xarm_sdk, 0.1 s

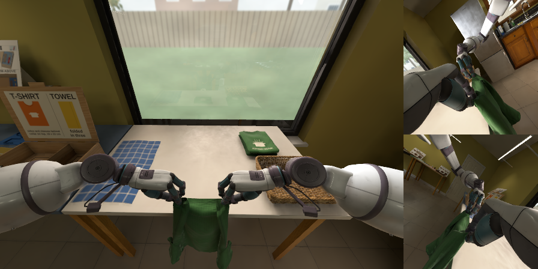R 487 -86 130, 4 44 -90, 10 89 45, 0, tips 21 46 155, 29 63 155, 6 62 154. L 491 90 126, 2 -44 -90, -7 90 -44, 0, tips 16 -51 153, 31 -65 155, 5 -66 155. Base. Head 0 35. Camera 233 0 581, 82 0 -57, 0 -100 0
right.set_servo_cartesian([486.9, -85.8, 130.1, 153.6, -0.4, 173.7])
right.set_gripper_position(0)
right.move_thumb(20.9, 45.5, 154.8)
right.move_index(29.0, 63.4, 154.9)
right.move_middle(6.2, 62.3, 154.1)
left.set_servo_cartesian([491.0, 90.2, 126.0, -154.0, -0.6, -175.8])
left.set_gripper_position(0)
left.move_thumb(16.4, -50.7, 153.2)
left.move_index(30.8, -65.0, 155.5)
left.move_middle(5.5, -66.4, 154.7)
base.move(0.0, 0.0, 0.0)
head.move(0.0, 34.9)

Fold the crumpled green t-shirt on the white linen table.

right.set_servo_cartesian([514.5, -86.5, 104.5, 154.7, -0.2, 173.6])
right.move_thumb(25.0, 79.1, 141.9)
right.move_index(28.6, 42.8, 146.1)
right.move_middle(6.4, 54.6, 149.6)
left.set_servo_cartesian([518.3, 89.5, 101.1, -155.3, -0.4, -175.7])
left.set_gripper_position(1)
left.move_thumb(24.4, -78.2, 141.5)
left.move_index(28.8, -46.0, 147.4)
left.move_middle(6.4, -56.6, 149.7)
base.move(0.0, -0.1, 0.0)
